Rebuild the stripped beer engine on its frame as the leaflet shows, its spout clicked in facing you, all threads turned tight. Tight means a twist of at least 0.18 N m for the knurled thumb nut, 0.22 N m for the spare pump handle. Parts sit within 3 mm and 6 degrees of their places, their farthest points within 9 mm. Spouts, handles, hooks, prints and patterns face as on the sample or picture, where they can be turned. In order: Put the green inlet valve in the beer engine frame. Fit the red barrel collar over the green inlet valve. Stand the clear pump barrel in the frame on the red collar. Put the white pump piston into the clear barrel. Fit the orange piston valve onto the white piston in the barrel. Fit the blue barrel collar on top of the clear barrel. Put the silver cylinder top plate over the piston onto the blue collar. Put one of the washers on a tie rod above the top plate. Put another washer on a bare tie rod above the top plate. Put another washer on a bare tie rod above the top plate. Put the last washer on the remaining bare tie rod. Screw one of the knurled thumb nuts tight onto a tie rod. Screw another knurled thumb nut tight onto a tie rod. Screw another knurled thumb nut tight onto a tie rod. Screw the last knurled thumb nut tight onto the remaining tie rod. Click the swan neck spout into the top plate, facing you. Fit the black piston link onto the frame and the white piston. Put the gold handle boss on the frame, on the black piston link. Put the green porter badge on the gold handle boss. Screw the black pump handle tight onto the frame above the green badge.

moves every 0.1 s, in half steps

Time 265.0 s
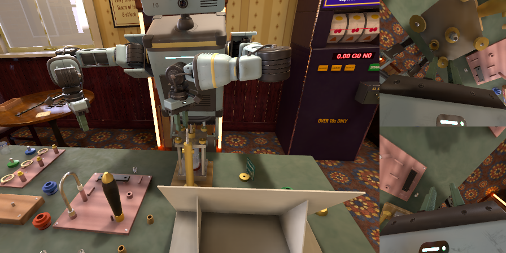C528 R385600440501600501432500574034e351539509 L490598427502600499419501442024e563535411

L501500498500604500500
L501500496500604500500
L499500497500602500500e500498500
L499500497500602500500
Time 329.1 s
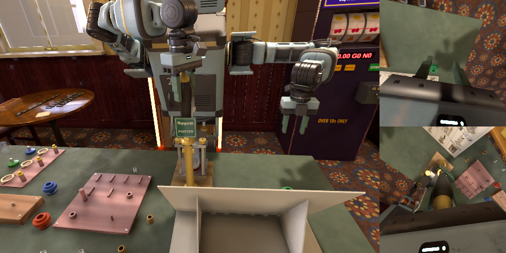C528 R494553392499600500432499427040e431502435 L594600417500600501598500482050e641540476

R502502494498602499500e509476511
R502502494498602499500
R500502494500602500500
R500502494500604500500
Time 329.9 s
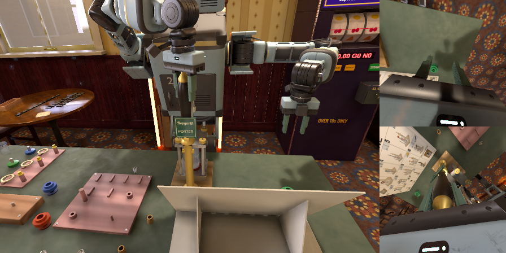C528 R495553392500600500433500574040e435494440 L594600416500600501598500482050e641540476

R496502494499604502500
R495502496499602502500
R495502496499602502500
R494502498499602502500
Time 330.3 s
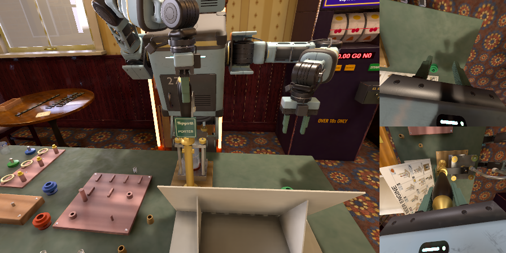C528 R495553391501600500504500600040e439489443 L594600416500600501598500482050e641540476

R494504500501602503500e527478520
R496504501501590503500
R496504501501552504500
hold
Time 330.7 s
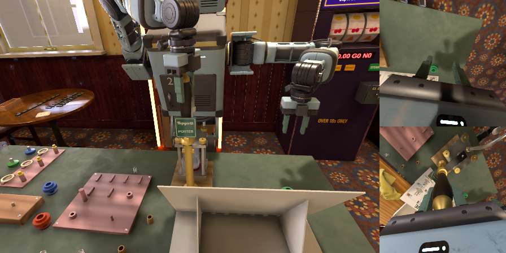C528 R495552391500600500553500585040e443486446 L594600416500600501598500482050e641540476

R495502502499502502500
hold
hold
R495502502499498502512
hold
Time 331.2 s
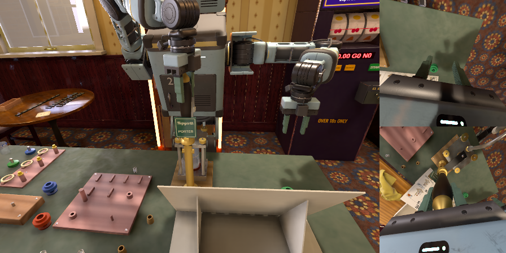C528 R495553391500600500554500584044e443486446 L594600416500600501598500482050e641540476

R497502501
hold
R501502498500486500500
R500500500500446500500
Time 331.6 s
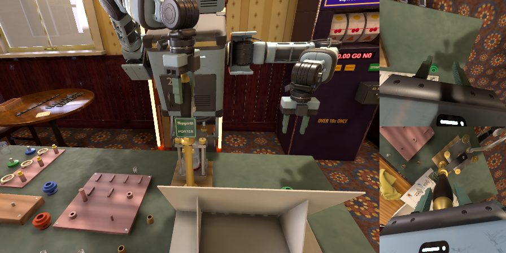C528 R495553391499600500550500587052e443486446 L594600416500600501598500482050e641540476

R500500500500412500500
R500500500500396500500
R500500500502394501500
R500498500502394501500
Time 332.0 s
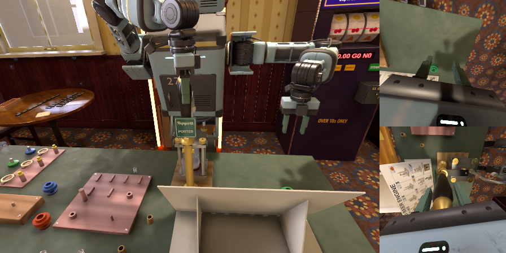C528 R494553391499600500479500598052e439490442 L594600416500600501598500482050e641540476

R501500498501396498500
R498500499501394498500
R498500499500394500500
R500500500500394500500
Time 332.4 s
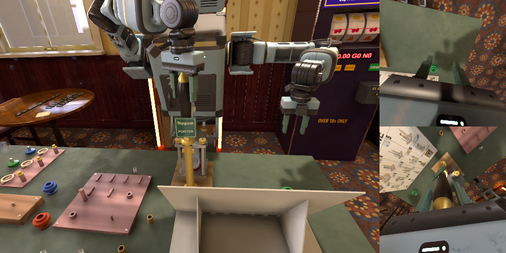C528 R494553391499600500415499552052e435495439 L594600416500600501598500482050e641540476

R500500500500394500500
R500500500500394500500e492514491
R500500500500396500500
R501500498500396500500
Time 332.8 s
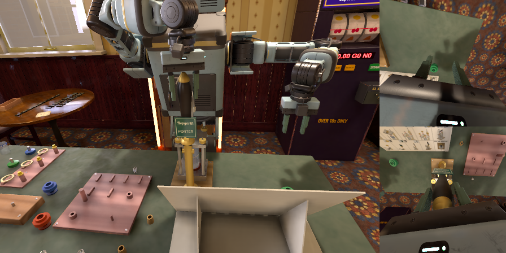C528 R494553391499600500403499475052e433499436 L594600416500600501598500482050e641540476

R501502498500394500500
R500500500500394500500
R500500500500394500500
R500500500500394500500
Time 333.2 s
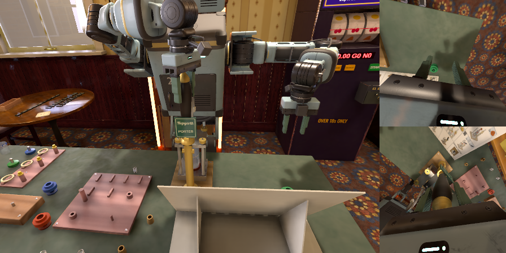C528 R495553391499600499451499413052e431504434 L594600416500600501598500482050e641540476

R500500500500394500500
R500500500500394500500e500510494
R500500500501394503500
R500498500500394500500
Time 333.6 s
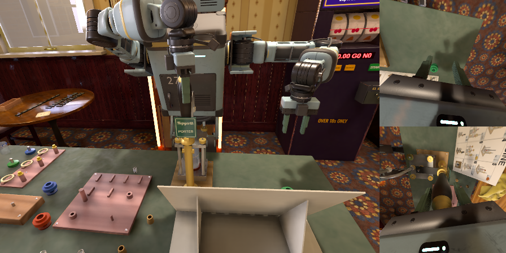C528 R494552391499600499529500404052e430507433 L594600416500600501598500482050e641540476

R500502500500394500500
R498500499500394500500
R500500500500394500500
R500500500499394502500
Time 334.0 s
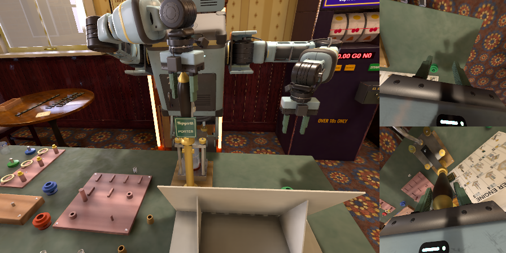C528 R494553391500600499589500455052e430511431 L594600416500600501598500482050e641540476

R500500500499408502500
R500500500500448500500
R500500500
hold
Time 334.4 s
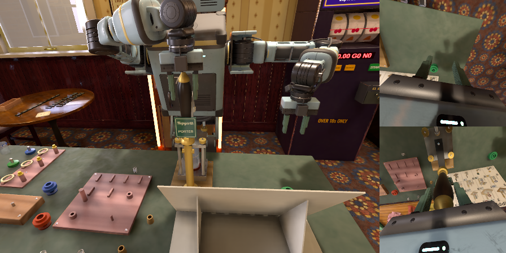C528 R494553391500600499600500497052e430513431 L594600416500600501598500482050e641540476

R500500500502500501460
R500500500502500501460
R500500500500500500460
R498500499500502500490
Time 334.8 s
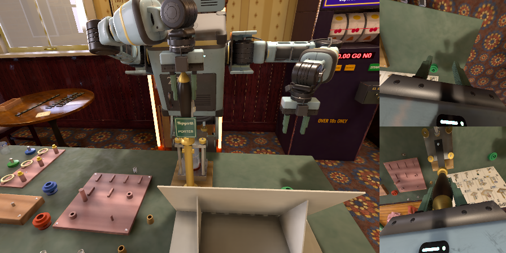C528 R495553391500600500600500497041e430513430 L594600416500600501598500482050e641540476

R498500499500502500490
R498500499500532500490
R498500499500574500500
R498500499500598500500e497478508
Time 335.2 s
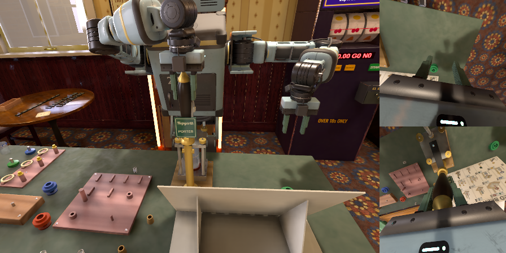C528 R495553391500600500595500470041e430512431 L594600416500600501598500482050e641540476

R498500499500604500500
R500500500499606502500
R500500500499606502500
R501500498500604500500
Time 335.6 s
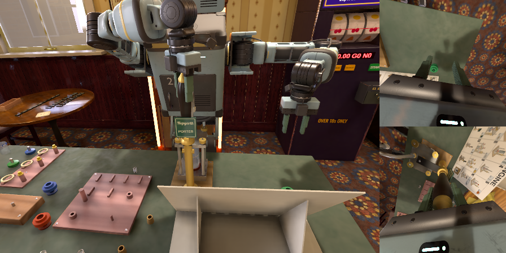C528 R494553391500600500545500411041e430508432 L594600416500600501598500482050e641540476

R501500498500604500500
R501500498500606500500
R501500496500606500500e507476511
R501500496500606500500
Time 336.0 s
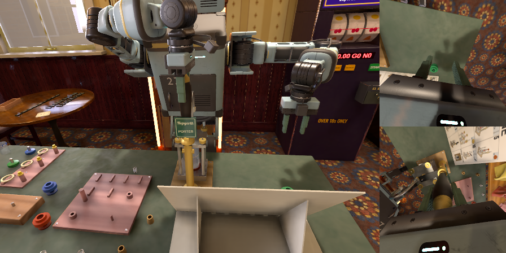C528 R494553392499600500468500405041e431504434 L594600416500600501598500482050e641540476

R501500496500604500500
R501500496500604500500
R502500494500606500500
R500500494499606502500
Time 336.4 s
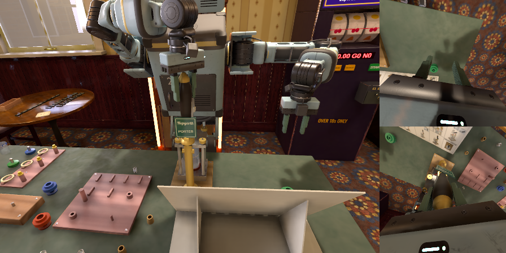C528 R494553392499600500415499448041e432501436 L594600416500600501598500482050e641540476

R500500494497606501500
R500502494497606501500e512474515
R499502496499606502500
R498502495499606502500
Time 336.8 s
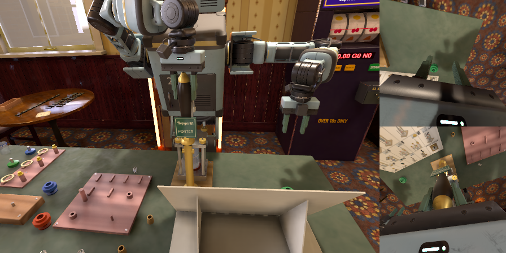C528 R495553392500600500403500525041e434496438 L594600416500600501598500482050e641540476

R498502495499606502500
R498502495499604502500
R497502497499604502500
R497502497499606502500e521476518
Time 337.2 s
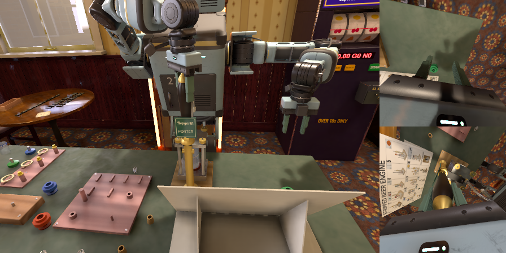C528 R495553391500600500459500591041e436492441 L594600416500600501598500482050e641540476

R496502499499606502500
R496502499499606502500
R496502499501604503500
R496502501499574502500
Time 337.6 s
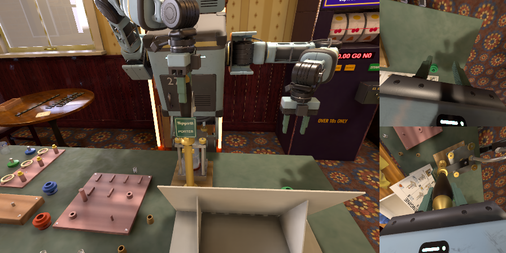C528 R495553391500600500537500593041e441487445 L594600416500600501598500482050e641540476

R496502501499530502500
hold
hold
R496502501499500502511
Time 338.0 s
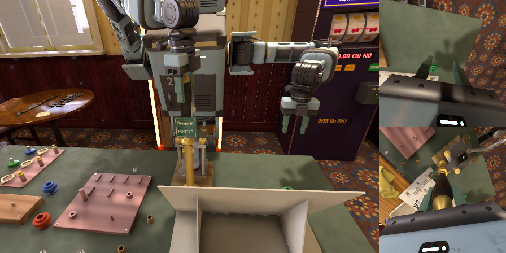C528 R495553391500600500549500587041e442487445 L594600416500600501598500482050e641540476

hold
R497502501
hold
R502500501500486500500
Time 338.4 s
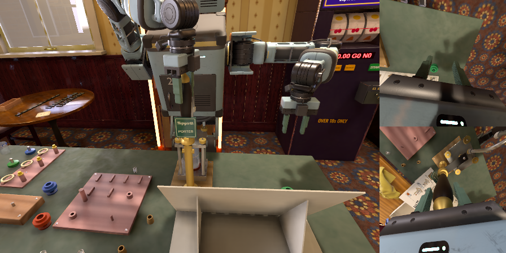C528 R494553391499600500548501588052e442487446 L594600416500600501598500482050e641540476

R500500500502448501500
R498500499502412501500
R500500500501398498500
R500500500501396498500
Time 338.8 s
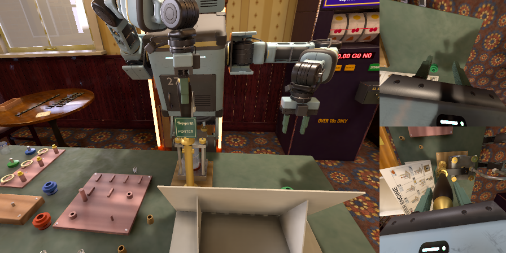C528 R494553391500600500485500599052e438490443 L594600416500600501598500482050e641540476

R500500500500396500500e487516487
R501500498500398500500
R501500498500398500500
R498502499500398500500
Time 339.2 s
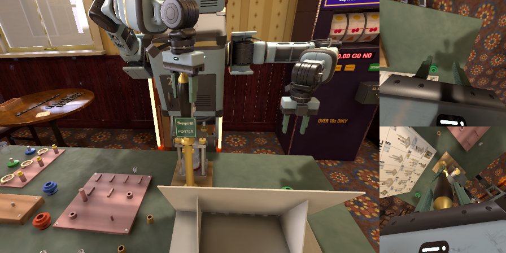C528 R494553391499600500420499560052e435494439 L594600416500600501598500482050e641540476

R500500500500396500500
R500498500500396500500
R500500500500398500500
R500500500500398500500
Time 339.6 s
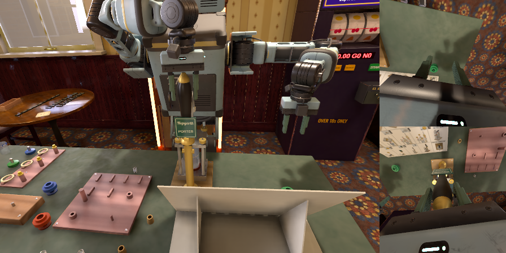C528 R494553391499600500401499485052e433499437 L594600416500600501598500482050e641540476

R500500500500396500500e497514490
R500500500500398500500
R500500500500398500500
R500500500502396501500
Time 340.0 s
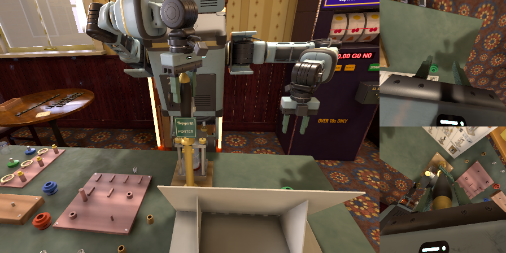C528 R494553391499600499433499426052e431503435 L594600416500600501598500482050e641540476

R501500498500396500500
R501500498500398500500
R500500500500398500500
R500500500500396500500
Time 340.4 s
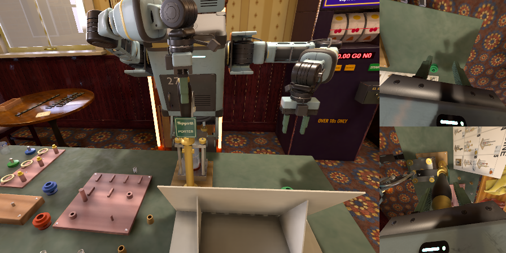C528 R495553391500600499514500401052e430507433 L594600416500600501598500482050e641540476

R500500500500396500500e499510496
R500500500499398502500
R500500500499398502500
R500500500500410500500
